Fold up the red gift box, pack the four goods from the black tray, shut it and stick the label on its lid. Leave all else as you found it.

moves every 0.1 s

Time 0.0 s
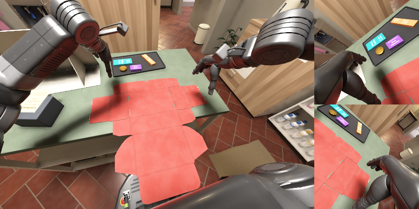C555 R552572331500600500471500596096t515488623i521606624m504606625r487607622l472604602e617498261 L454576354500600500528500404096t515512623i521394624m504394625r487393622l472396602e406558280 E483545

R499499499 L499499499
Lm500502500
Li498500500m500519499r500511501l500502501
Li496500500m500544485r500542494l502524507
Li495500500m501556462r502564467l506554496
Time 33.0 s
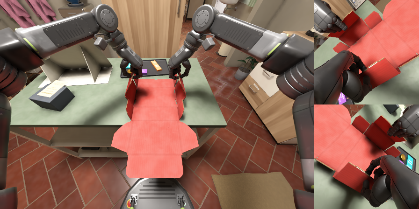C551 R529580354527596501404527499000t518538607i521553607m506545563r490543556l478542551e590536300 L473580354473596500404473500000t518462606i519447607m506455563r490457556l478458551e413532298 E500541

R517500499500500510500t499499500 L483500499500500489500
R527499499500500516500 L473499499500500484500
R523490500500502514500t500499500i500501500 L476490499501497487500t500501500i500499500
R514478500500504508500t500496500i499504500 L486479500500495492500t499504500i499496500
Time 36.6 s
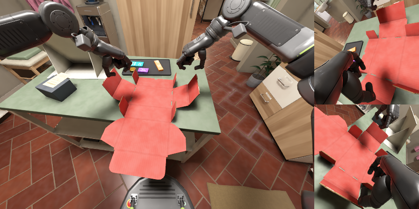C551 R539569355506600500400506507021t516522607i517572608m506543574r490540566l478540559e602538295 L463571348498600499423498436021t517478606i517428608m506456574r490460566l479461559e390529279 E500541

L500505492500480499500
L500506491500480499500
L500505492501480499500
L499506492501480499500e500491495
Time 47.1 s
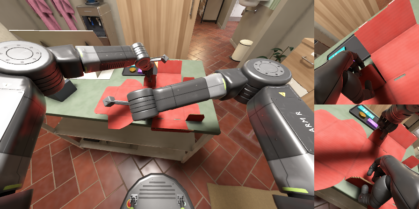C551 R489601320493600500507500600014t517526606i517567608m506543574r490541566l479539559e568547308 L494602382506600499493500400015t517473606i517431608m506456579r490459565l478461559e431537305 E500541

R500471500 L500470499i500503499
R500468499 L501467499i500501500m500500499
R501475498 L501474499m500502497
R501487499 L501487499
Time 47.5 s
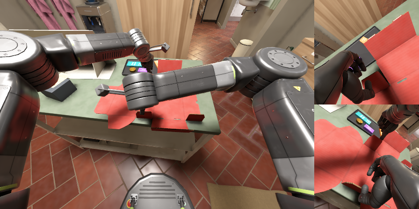C551 R489591320493600501507500600013t517527606i517567608m506543574r490540566l479539559e569540307 L494591382507600500493500400014t517473606i517433608m506456579r490460566l478461559e431532304 E500541

Lm500501498
R500499500 Lm500500498
hold
R501497499500499500500t500497500i500503500
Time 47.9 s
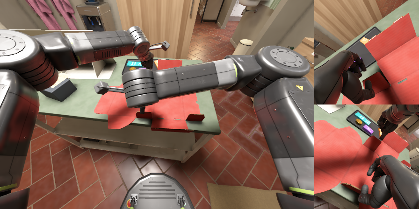C551 R489589320493600500507500600013t517527606i517567608m506543574r490540566l479539559e569540307 L494590382507600499493500400013t517473606i517433608m506457576r490460566l478461559e431532304 E500541

R508487501500493499500 Lm500499499
R517478504500485499500 L499497497500501500500t500503500i500497500
R526476506500481499500 L495486490500508500500m500499499e488492495
R531480507500480499500 L489475482500515501500
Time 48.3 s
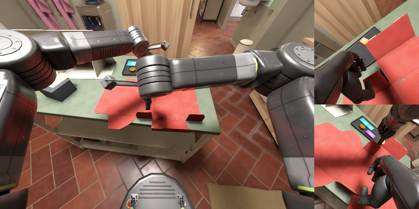C551 R493584322494600500494500600018t517524606i517570608m506543575r490540566l479539559e579538304 L494589381507600499491500400016t517475606i517432608m506456575r490460566l478461559e429531303 E500541

R533483507500480498500 L483472474500519502500
R533486507499480498500 L479478468500520502500
R534488508499480498500e545503479 L478483466500520502500
R535489509500480499500 L477486465500520502500
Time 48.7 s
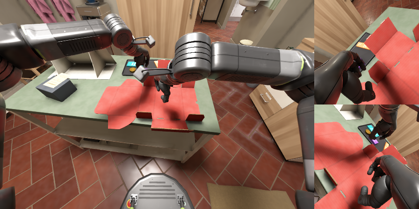C551 R508578326498600497463502593018t517524606i517570608m506543575r490540566l479539559e598539298 L485579369504600499463500407018t517476606i517430608m506456574r490460566l478461559e414527297 E500541

R536489509500480499500 L477488464499520502500
R535491508500480499500 L477489464499520502500
R535491508500480498500 L477489464499520502500e469504480
R536492509500480498500 L477490463499520502500e471504479
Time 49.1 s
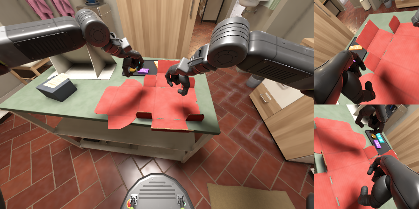C551 R521574329499600497442502581018t517524606i517570608m506543575r490540566l479539559e612542289 L477575357501600498442499419018t517476606i517430608m506456574r490460566l478461559e399529288 E500541

R536492509500480498500 L476491463499520502500e472506479
R536494508499480498500e510505490 L476493463499520502500e475509479
R536494508499480498500e513510489 L476493464499520502500e477509479
R534493508500481499500e510508491 L478493466499519502500e480508480
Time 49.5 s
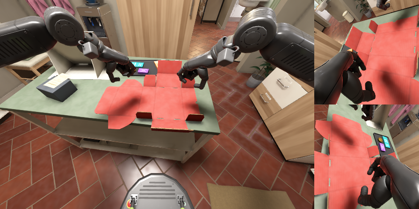C551 R536572333503600497422505562018t517524606i517570608m506543575r490540566l479539559e619545283 L468572343497600498422497438018t517476606i517430608m506456574r490460566l478461559e388532279 E500541

R522495505501487499500 L486495477499512501500
hold
L499499498499501500500
R500500499
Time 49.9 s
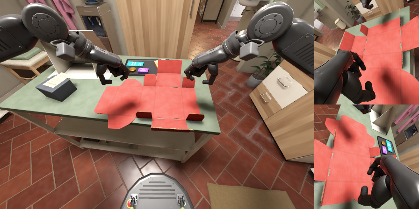C551 R543570335504600498413505550018t517524606i517570608m506543575r490540566l479539559e620545281 L463570335496600498414496450018t517476606i517430608m506456574r490460566l478461559e385533276 E500541

hold
B500496503
B499486514
B498471529
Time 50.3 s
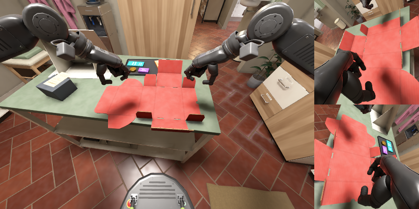C551 R543570335505600498413505550018t517524606i517570608m506543575r490540566l479539559e622545280 L463570335496600498414496450018t517476606i517430608m506456574r490460566l478461559e386533275 E500541

L504498498 B498457543
B498447553
B498441559
B498441559
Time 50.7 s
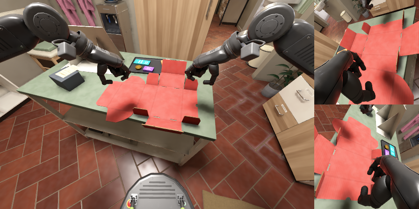C551 R544570335504600498413505550018t517524606i517570608m506543575r490540566l479539559e621546281 L463570335496600498414495450018t517476606i517430608m506456574r490460566l478461559e385533276 E500541

B498446554
B498455546
B498467534
B499482518
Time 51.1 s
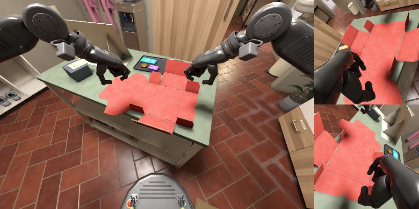C551 R543570335504600498413505550018t517524606i517570608m506543575r490540566l479539559e619545281 L462570335495600498414495450018t517476606i517430608m506456574r490460566l478461559e383533276 E500541

B499491509
B498486514
R499499499500500500500 B497471529
B496456543
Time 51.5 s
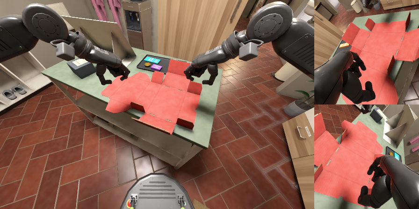C551 R544570335506600498413506550018t517524606i517570608m506543575r490540566l479539559e623545280 L463571335497600498414496450018t517476606i517430608m506456574r490460566l478461559e388533275 E500541

R509500498 B494447551
B494441556
B494441557
B495446553
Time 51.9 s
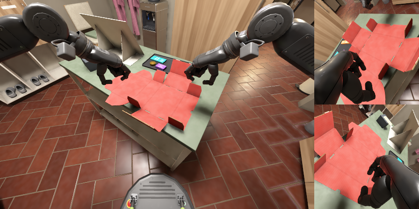C551 R543570335504600498413505550018t517524606i517570608m506543575r490540566l479539559e620546281 L463570335496600498414495450018t517476606i517430608m506456574r490460566l478461559e384533276 E500541

B496455545
B497467533
B498481519
B498491509
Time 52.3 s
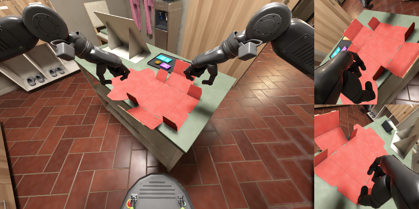C551 R542570335504600498413505550018t517524606i517570608m506543575r490540566l479539559e619545281 L462570335495600498414495450018t517476606i517430608m506456574r490460566l478461559e383533275 E500541

B497487512
B494473525
B492459539
B490448548
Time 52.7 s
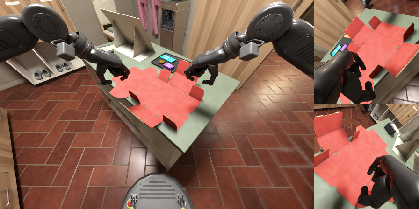C551 R544570335505600498414506550018t517524606i517570608m506543575r490540566l479539559e623545280 L464570335496600498414496450018t517476606i517430608m506456574r490460566l478461559e387532275 E500541

B489441554
B489440555
B490443553
B492451546
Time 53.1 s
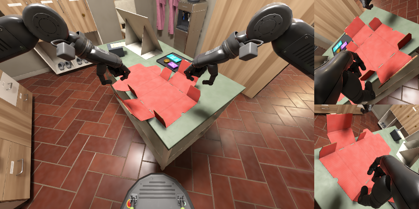C551 R543570335504600498413505550018t517524606i517570608m506543575r490540566l479539559e621546283 L463570335496600498414495450018t517476606i517430608m506456574r490460566l478461559e386533273 E500541

B493462536
B495476523
B498489510
B501490509
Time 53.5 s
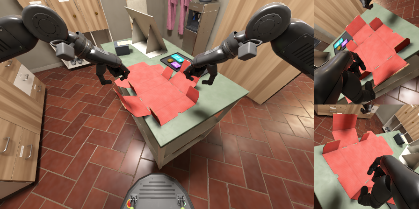C551 R542570335504600498413505550018t517524606i517570608m506543575r490540566l479539559e619545281 L462570335496600498414495450018t517476606i517430608m506456574r490460566l478461559e383533276 E500541

B503480519
B504464534
B506452544
B507443551
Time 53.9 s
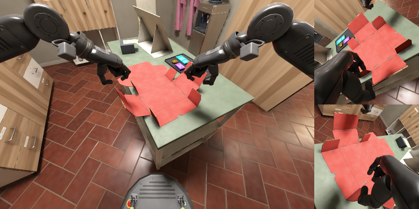C551 R544570335505600498414505550018t517524606i517570608m506543575r490540566l479539559e622546280 L464570335496600498414496450018t517476606i517430608m506456574r490460566l478461559e387532276 E500541

B508440555
B508441554
B507447549
B506456542
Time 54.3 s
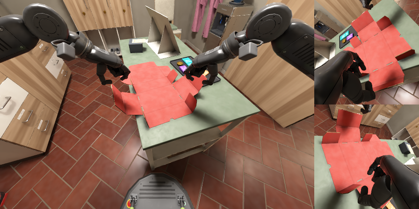C551 R543570335504600498413505550018t517524606i517570608m506543575r490540566l479539559e620546281 L463570335496600498414495450018t517476606i517430608m506456574r490460566l478461559e384533276 E500541

B504468530
B502482516
B501491509
B503487514
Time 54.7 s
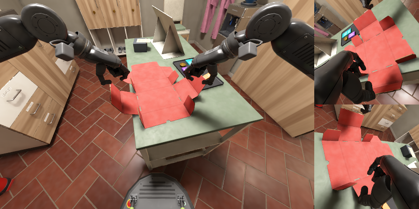C551 R542570335504600498413505550018t517524606i517570608m506543575r490540566l479539559e619545281 L462570335496600498414495450018t517476606i517430608m506456574r490460566l478461559e384533275 E500541

B506473527
B509458541
B511447550
B512441555
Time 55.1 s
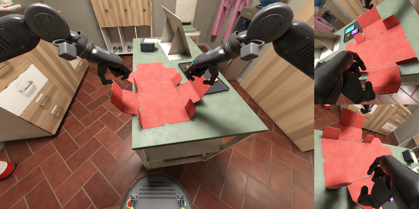C551 R544570335505600498413505550018t517524606i517570608m506543575r490540566l479539559e624546283 L464570335496600498414496450018t517476606i517430608m506456574r490460566l478461559e389532275 E500541

B513441557
B512445554
B510455545
B508466534
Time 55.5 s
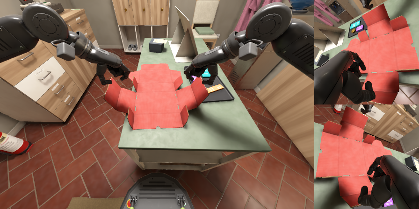C551 R543570335504600498413505550018t517524606i517570608m506543575r490540566l479539559e619545281 L463570335495600498414495450018t517476606i517430608m506456574r490460566l478461559e384533275 E500541

B504480520
hold
hold
hold
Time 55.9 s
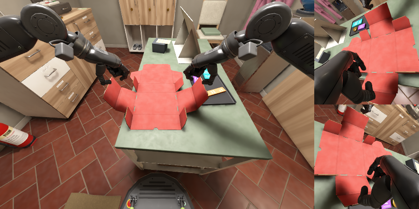C551 R542570335504600498413505550018t517524606i517570608m506543575r490540566l479539559e619545281 L462570335496600498414495450018t517476606i517430608m506456574r490460566l478461559e383533275 E500541

hold
hold
hold
hold
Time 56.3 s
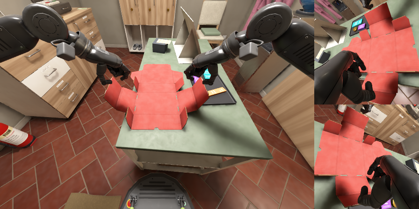C551 R543570335505600498413505550018t517524606i517570608m506543575r490540566l479539559e620545281 L463570335496600498414495450018t517476606i517430608m506456574r490460566l478461559e385533275 E500541

hold
Li500499500
Lt500503504i499493503m500500503r500500501
Lt500518514i499475508m499492519r499499513l501501504
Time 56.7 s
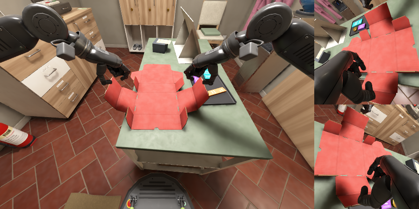C551 R543570335505600498413505550018t517524606i517570608m506543575r490540566l479539559e621545281 L463570335496600498414495450018t517476606i517430608m506456575r490460566l478461559e385533275 E500541

Lt500537514i501458506m497460539r497481538l500497525
Lt497552499i504451496m496426533r494439546l495465545
Lt496542489i505465491m495427515r497415526l490424529
Lt498525486i504481492m502454498r499432504l490419500
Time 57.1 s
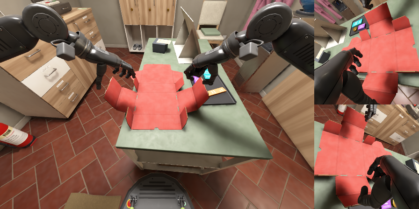C551 R543570335505600498413505550018t517524606i517570608m506543575r490540566l479539559e620545281 L463570335496600498414495450096t515527615i520377610m502392616r485408616l474430605e385533275 E500541

Lt500509491m502479493r503467492l495449483
Lm503490496r502486493l500483487
L502500499t501498502i500502502m501499501r501498500l503501502
L518505501500498500500t500490509i500508507m501508508r500506506l503509508
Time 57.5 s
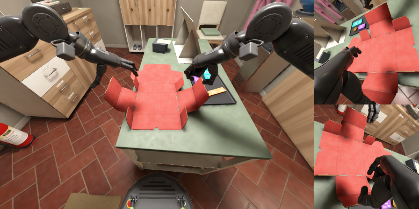C551 R543570335505600498413505550018t517524606i517570608m506543575r490540566l479539559e620545281 L463570335496600498414495450096t515536607i521371607m504371609r488371607l470379588e385533276 E500541

R500500498t500502500i500498500 L536512502501496499500t500489510i500512510m500512510r500512509l502510509
R497507491504495501500i500498499m500500499 L547521503501494499500t500488508i500512509m500512509r500512509l501510508
R494515482509490502500t500505499i500495498m500500498r500501498l500501499 L549528503501494499500i500513509m500513508r500512508l500510508e528497526
R491519476512486502500t500501500i500499500m500501500r500501500l500500501 L547533503501494499500t500495503i500513508m500513507r500512506l500510507e529499526
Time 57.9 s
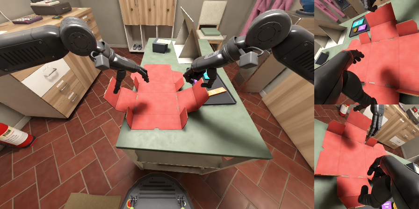C551 R542573332504600503410502544015t517526606i517567607m506543574r490540566l479539559e622548278 L479578337497600498417496444096t515523617i521384618m504386621r488386618l472392600e393532284 E500541

R491519475512485502500t500503499i500497499m500500499r500500499l500500499 L546535503501494498500t500496502i500513507m500513504r500513504l500508505e531502526
R490521475512485502500t500499501i500501501m500500501r500500501l500500501 L544538503501494498500t500496503i500510504m500506502r500505502l500503502
R490519476512486502500t500501500i500498500 L542537504502494498500t500493504m500505500r500504501l500501501
R490521475512486502500t500499501i500501501r500500501 L538542502501494499500t500491504i500504501m500503500r500503500l500499500
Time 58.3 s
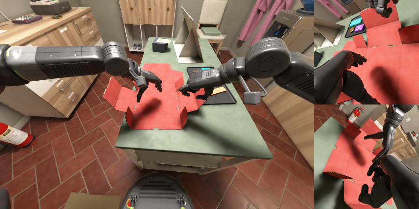C551 R538581323499598521403493525013t517527606i517566607m506543574r490540566l478539559e627553272 L497593338499600499422498437096t515517621i521398625m504397625r488396622l472399604e406533294 E500541

R490521476512486502500 L533543502501495499500t500496501m500501500l500501501
R490521476512486502500 L521535501501496499500t500492502i500506501m500503500e520516513
R491521477511486502500t500502500i500499500 L508523500t500497501i500501500m500501500e509511506
R492522483507490501500t500502499i500498499r500500499 L500515499t500499501e502508502
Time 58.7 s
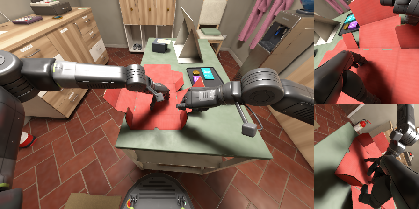C551 R534590314490593536401488504013t517527606i518567608m506543574r490540566l478539560e631558265 L507607339500600500426499433093t515509624i521403626m504400625r488399621l472400605e415539301 E500541

R493524492t500501500i500499500r500499500 L498515499t500500501e501509502
R495521499t500504500i500495500r500499500 L497512499t500497501
R497518501r500500501 L497511499
R499510501r500501500 L497511499t500495501
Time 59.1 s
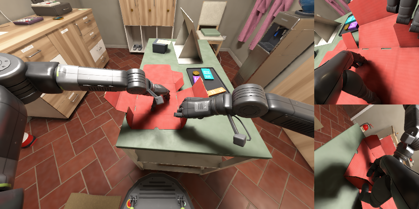C551 R532599313489592537401488500007t517531606i518563608m506543574r490540566l478539560e631561266 L507609340501600502426502433094t515510624i521401626m504401624r488399621l472400605e415541302 E500541

Rt500502500i500497500 Lm500499502
Rt500502500 Lt500494500m500498502
Rt500499500 Li499499499
Rt501503498i501495498m500500498r500500498l501500498 Lt501492501m500498502
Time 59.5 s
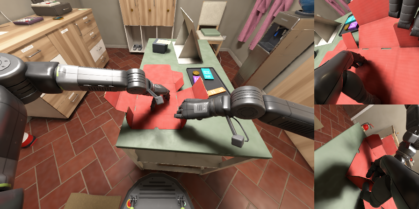C551 R532600313489592537401488500004t517533606i518560608m506543574r490541566l478539560e631562266 L507609340501600502426502433095t515510623i521401626m504401624r488399621l472400605e415541302 E500541

Rt500502500i500496500m500500501r500499500l501500500
Rt500504500i500496500m500500501 Lt501492501m500498502
Rt500503501i500496501r500500501l500500501 Lt500491502i501500501
Rt500503500i501496500 Lm499498503
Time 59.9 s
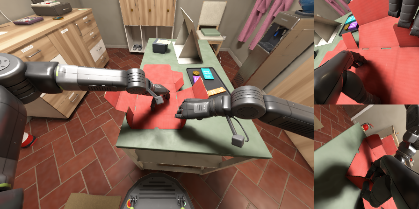C551 R532600313489592537401488500000t518536606i519556608m506543574r490540566l479539560e631562266 L507609340501600502426502433093t515508623i520399625m504400625r488399621l472400605e415541302 E500541

Rt500498500i501495500 Lt500491502
Rt500501498i500498498m500500499r500500499l500500499 Li500501500
Rt501506496i501496496m500500497r500500497l500500497
Rt501509495i501494495l501500497 Lt501492502
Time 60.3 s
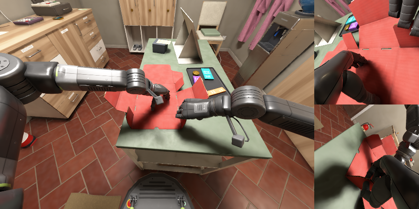C551 R532600313489592537401488500000t518536605i519552606m506544573r490540565l479539559e631562266 L507609340502600502426503433091t515507624i521401626m504401626r488399621l472400605e415541302 E500541

R499499502m500500497r500500497 Lm499497501
R500496508499500499500t501508497i501493497m500500497r500500497l501501498 Lt501491502
R500492515497500497500i502492496m500500497l501500498 Lm499496501
R499491521496500495500t501509496m500500497r500500497l500500498 Lm500496500
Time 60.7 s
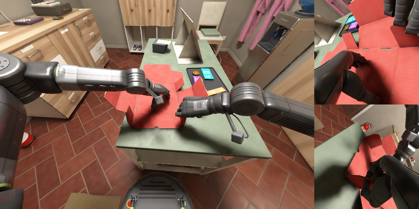C551 R532598316490593536401490500000t518537605i519552607m507544570r490540561l479540555e630561268 L507609340502600502426503433091t515506624i521400626m504400626r488399621l472400605e415541302 E500541

R498492523495500495500m500500497r500500497l500500498 Lt501492502
R497493525495500495500t501510495i502491495m500500497l500500498e486493523
R497496526496500495500m500500497r500501497l500501498e485493522
R497499526496500496500 Lt501494501m501498501
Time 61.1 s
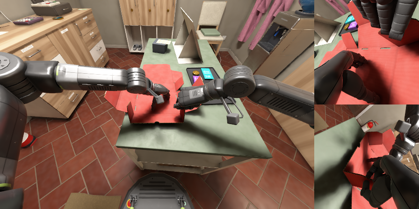C551 R531596324496595530400496500000t518537605i519552607m507544566r490540558l479540553e624559277 L507609340501600501426501433090t515504625i521400626m503399625r488399621l472400605e415541302 E500541

R498503526495500496500t500510495m500500497l500501498 Lt501495501
R499506526495500497500 Lm501499501
R500509525496500498500m500501498r499501499l500501499 Lt501496501
R501512523496501500500
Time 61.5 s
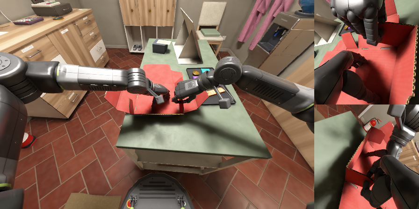C551 R530597333500597524400500499000t518537605i519552607m507544563r490541557l478541551e619559284 L507609340501600501426502433090t515505625i521400626m503399625r488399621l472400605e415541302 E500541

R500514521495501500500 Lt501496501m501499501
R501517520495500500500r500502499 Lt500496500
R500518517496500499500t501508496i502493496r500501500 Lt500497500m501499501
R501512510t501503499i501497499
